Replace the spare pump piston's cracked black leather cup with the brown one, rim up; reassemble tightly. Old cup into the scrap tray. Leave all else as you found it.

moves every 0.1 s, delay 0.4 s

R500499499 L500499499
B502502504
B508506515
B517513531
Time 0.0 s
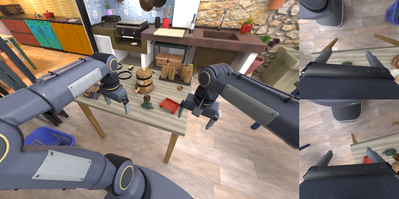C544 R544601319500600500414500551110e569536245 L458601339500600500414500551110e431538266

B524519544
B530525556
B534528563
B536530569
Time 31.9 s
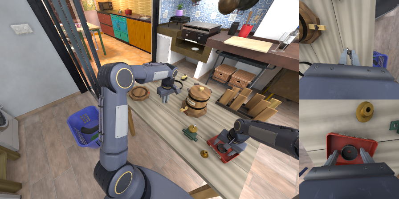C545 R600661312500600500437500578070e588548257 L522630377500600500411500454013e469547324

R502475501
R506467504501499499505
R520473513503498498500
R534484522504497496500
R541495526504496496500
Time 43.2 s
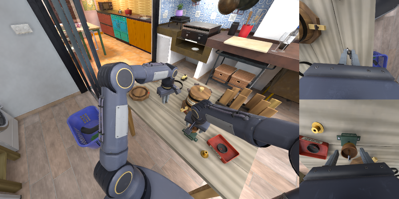C545 R561640335518596521423500564067e564540259 L522630377500600500411500454013e470547324

R501468495
R506469484498502502500
R515483467494505506500
R520498456490507510500
R522506451489507511500
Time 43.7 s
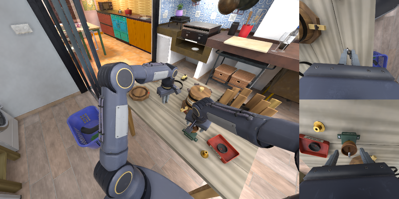C545 R561636334518596521423500564067e565539256 L522630377500600500411500454013e470547324

R519516456490506509500
R515529464492505507500
R510538475495503504500
R505542486
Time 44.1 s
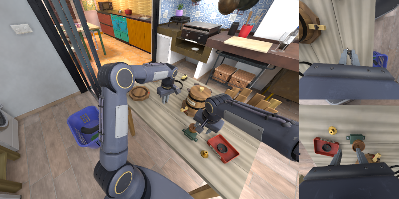C545 R566628322511599512428499569046e571536245 L522630377500600500411500454013e470547324

R502536494
R501525498500500500500
R500513499
R500505499
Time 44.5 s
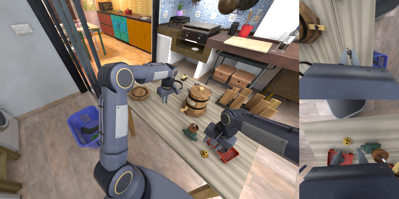C545 R573642306500600500433500574046e576537244 L522630377500600500411500454013e469547324

hold
hold
R499499499
hold
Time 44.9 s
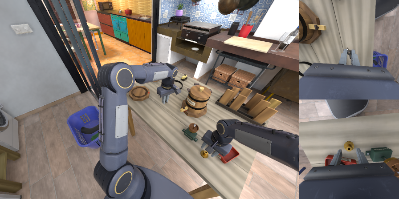C545 R573651305500600500433500574046e576539248 L522630377500600500411500454013e469547324

hold
R499499499
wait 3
R500503500
R500507500
R500512499
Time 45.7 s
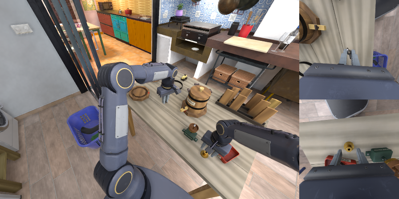C545 R573651305500600500433500574046e576539248 L522630377500600500411500454013e469547324

R500514499
R500512499
R500508499
R500504499
hold
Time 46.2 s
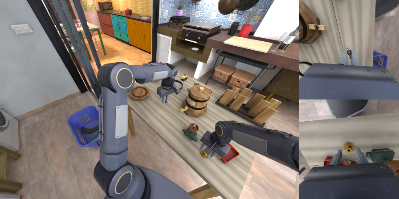C545 R573655305500600500433500574046e577540251 L522630377500600500411500454013e469547324

hold
R499499499500500500460
R499499499500500500460
R500499499500500500460
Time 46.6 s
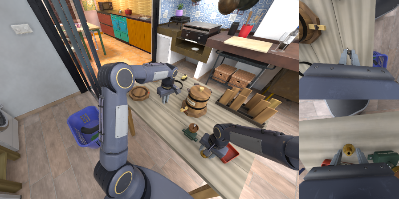C545 R573659305500600500433500574046e577541254 L522630377500600500411500454013e469547324

R500499499500500500460
R500500499500500500469
hold
hold
hold
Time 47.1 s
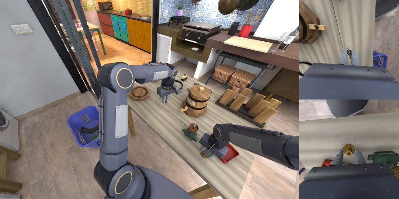C545 R573659305500600500433500574023e577541254 L522630377500600500411500454013e469547324

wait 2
R500493499
R500485500
R499472500
R499460500
R499452500
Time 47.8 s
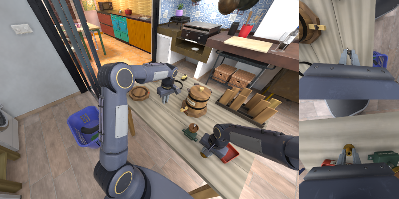C545 R573659305500600500433500574019e577541254 L522630377500600500411500454013e469547324

R499450502
R495450510
R491455519
R485468531
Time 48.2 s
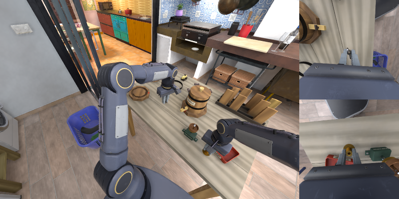C545 R573645306500600500433500574019e576537242 L522630377500600500411500454013e469547324

R481482540
R479492544
R480498542
R485503531
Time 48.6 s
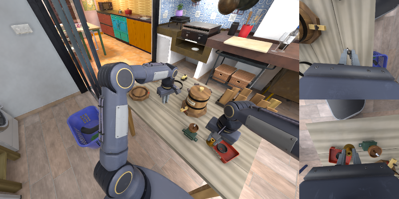C544 R571626310500600500433500574019e574536239 L522630377500600500411500454013e469547324

R491507520
R495509510
R498509503
R500505500
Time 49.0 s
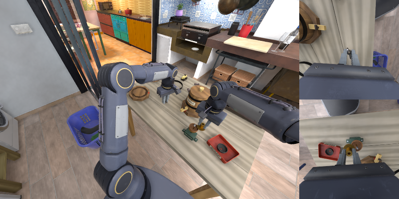C545 R563621328500600499433501574019e570539254 L522630377500600500411500454013e470547324

hold
hold
hold
hold
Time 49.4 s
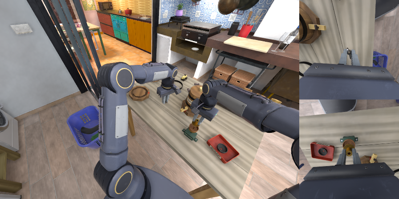C545 R560626335500600500433500574019e569542261 L522630377500600500411500454013e469547324

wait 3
R500500498
R500502498
R500503498
R500503499
R500504499
R500505499
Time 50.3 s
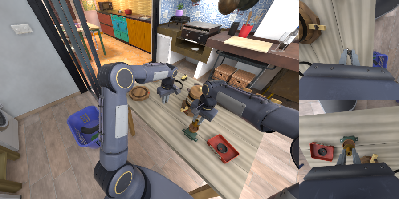C545 R560626334500600500433500574019e569542260 L522630377500600500411500454013e469547324

R500504499
R500504499
R500504499
R500504499
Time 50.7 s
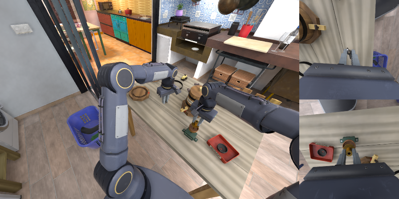C545 R560628334500600500433500574019e569542261 L522630377500600500411500454013e469547324

R500504499
R500505499
R500505499
R500504499e504503502
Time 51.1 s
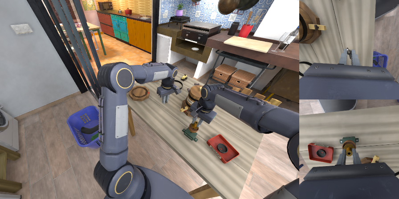C545 R560630334500600500433500574019e569543262 L522630377500600500411500454013e469547324

R500504499
R500504499
R500504498
R500505498
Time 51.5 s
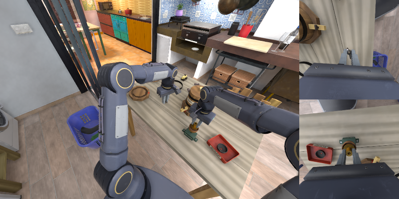C545 R560633334500600500433500574019e570543263 L522630377500600500411500454013e469547324

R500505499
R500504499
R500503499
hold
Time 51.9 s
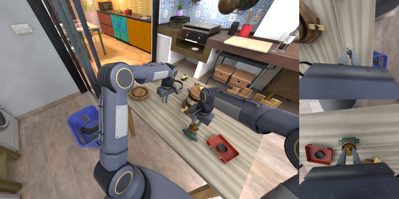C545 R561634334500600500433500574019e570544263 L522630377500600500411500454013e469547324

hold
hold
R500499499500500500525
hold
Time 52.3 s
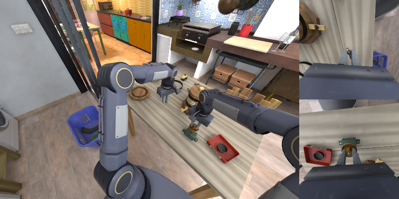C545 R560637334500600500433500574019e570544264 L522630377500600500411500454013e469547324

hold
hold
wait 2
R500496499
R500489499
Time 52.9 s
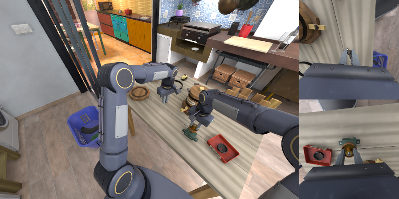C545 R561637334500600500433500574033e570544264 L522630377500600500411500454013e469547324

R502479496
R506469491
R514469481
R523478468
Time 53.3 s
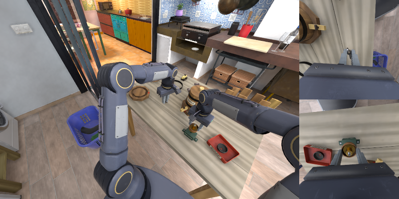C545 R561636334500600500433500574044e570544264 L522630377500600500411500454013e469547324

R531486459 L502499497
R533488457 L506498493
R533488457 L512498486
R532489458500500500500 L519497478
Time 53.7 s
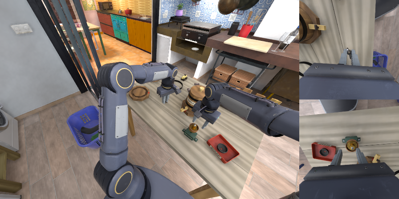C545 R565624328500600500433500574044e573539252 L522630377500600500411500454013e470547324

R531489458 L525497471
R532488457 L530496466
R531489459 L532496464
R529490463 L532496464
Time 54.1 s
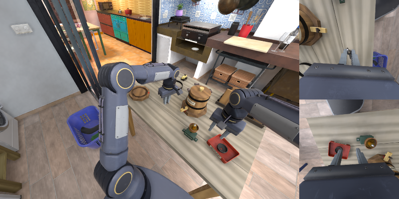C545 R579619310500600500433500574044e577536233 L526629373500600500411500454013e471546322

R524491469 L533497464
R515494479 L532497464
R507497489 L530496465
R502498495 L530496466
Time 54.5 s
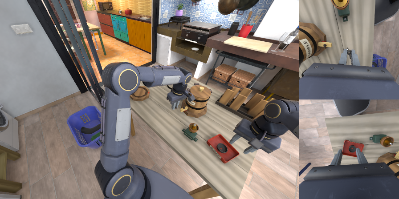C544 R591615295500600501433499574044e577535220 L537628361500600500411500454013e475544319

L526498471
L519501478
L510505486
L504507493
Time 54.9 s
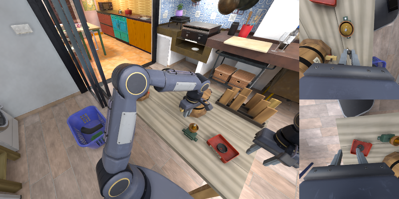C544 R599612285500600500433500574044e576535212 L551627345500600500411500454013e483544315

L501506497
L500503500
L499500500
hold
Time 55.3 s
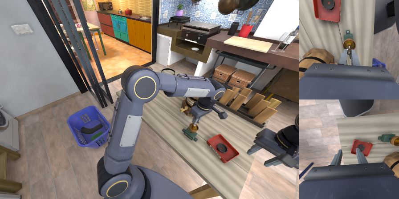C544 R599612284500600500433500574044e575535212 L560628335500600500411500454013e489544313

hold
hold
R499499500
R498499500 L498499500
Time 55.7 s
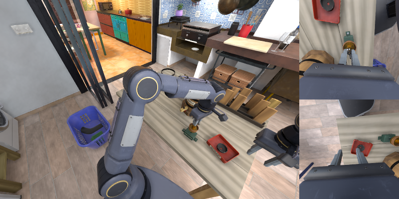C544 R599612284500600500433500574044e576535212 L561629334500600500411500454013e490545313

hold
hold
R499499500 L499500500
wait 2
L499500500
L499501500
L499503499
L499504499
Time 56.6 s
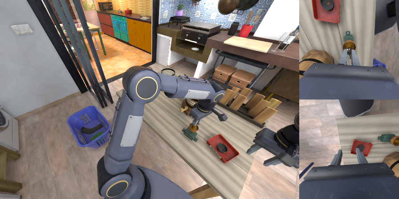C544 R599612285500600500433500574044e576535212 L560630335500600500411500454013e489545313

L499504500
L499504500
L499502500
hold
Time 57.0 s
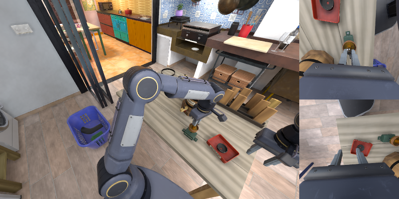C544 R599612285500600500433500574044e576535212 L560631335500600500411500454013e490545313

hold
L499500500500522500500e497504509
L499500500500545500500
L499500500500554500500
L499500500500554500500
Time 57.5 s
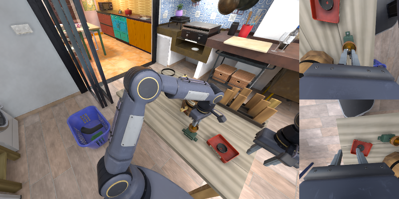C544 R599612285500600500433500574044e576535212 L560632335500600500411500454013e490545314

L499500500500553499500
L499500500500549499530
L499500500500531500500
hold
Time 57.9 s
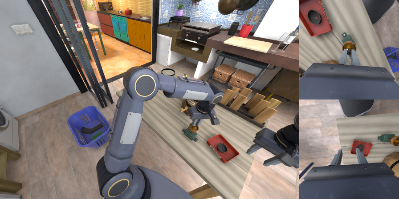C544 R599612285500600500433500574044e576535212 L560632335500600500400500506013e489547318

hold
hold
L499500499500500500500
hold
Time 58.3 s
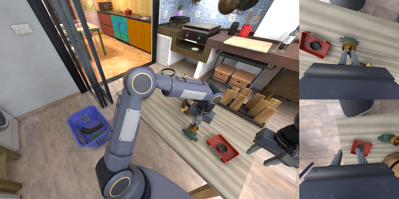C544 R599612285500600500433500574044e576535212 L560632335500600500426500567013e487549322

hold
hold
hold
L500497499
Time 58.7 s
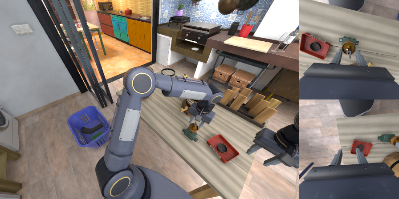C544 R599612285500600500433500574044e576535212 L560632335500600500427500568043e487549322

L501494499
L503492500
L506492501
L511495502
L516498501500499499500
L517500499500495499500
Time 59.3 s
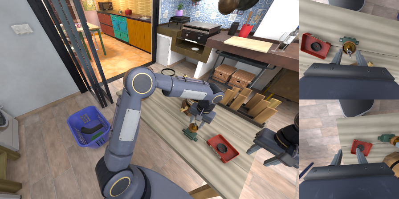C544 R599612285500600500433500574044e576535212 L561631334499600500427500568043e487549321

L515500495500491500500
L510499490500489500500
L505499485500488500500
L498499483500488500500
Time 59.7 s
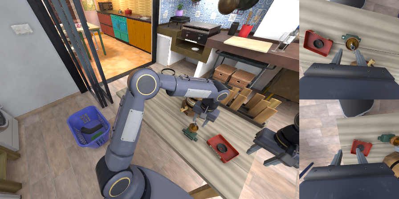C544 R599612285500600500433500574044e576535212 L566629335500600500426500567043e491551322

L492500484500487499500e493493495
L487500488500488499500e489492497
L485499494500488500500e488492497
L485499501500488500500
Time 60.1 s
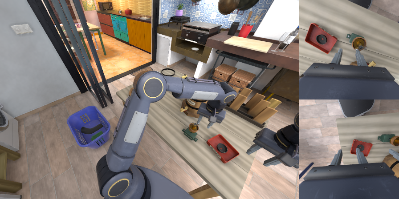C544 R599612285500600500433500574044e575535212 L570629332500600500417500555043e495551319

L486499508500488500500
L489500516500488501500
L494500521500488501500
L501500522500488500500
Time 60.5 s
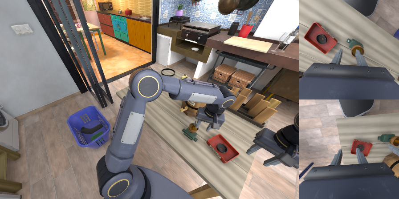C544 R599612285500600500433500574044e576535212 L566630327500600500408500539043e491548317

L506499522500488500500
L511499516500488500500
L513500509501488500500
L514500501501488499500
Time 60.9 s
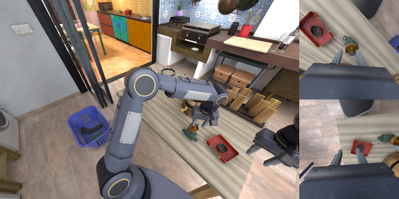C544 R599612285500600500433500574044e576535212 L562630333500600500402500522043e489547318

L513499494500489499500
L510499487500489500500
L506499483500488500500
L499499482500488499500
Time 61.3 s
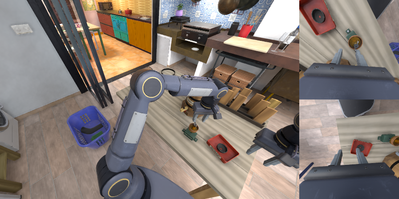C544 R599612285500600500433500574044e576535212 L567630340499600500400499503043e494550319

L493499484500488499500
L488500491500488500500
L485500497500488500500
L482500504500488500500
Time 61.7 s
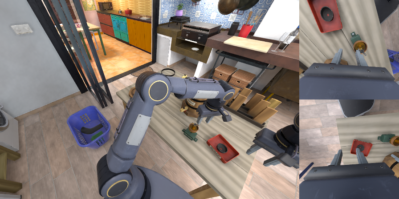C544 R599612285500600500433500574044e575535212 L571630335500600500401500483043e497550315

L481499511500488500500
L485499517500488500500
L489499521500488501500
L495500521500488501500
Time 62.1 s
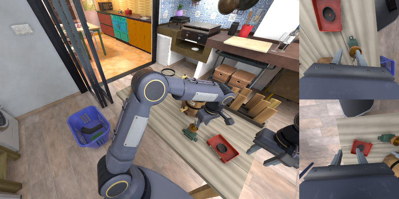C544 R598612285500600500433500574044e575535212 L567630332501600500405501468043e494547314

L502500518500488500500
L508499513500488500500
L512499506500488500500
L515500499501488500500
